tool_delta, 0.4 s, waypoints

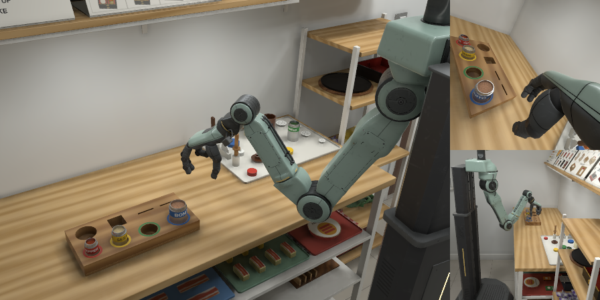R -59 775 1186, -2 100 0, -92 -2 39, 63, tips 19 15 149, 31 97 150, 8 97 150, -13 48 80. Base. Camera 928, 1 51 86, 100 -2 0

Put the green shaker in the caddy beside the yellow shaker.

R405472500502499513501t500500500i500500500m500500500r500500500 B500500500
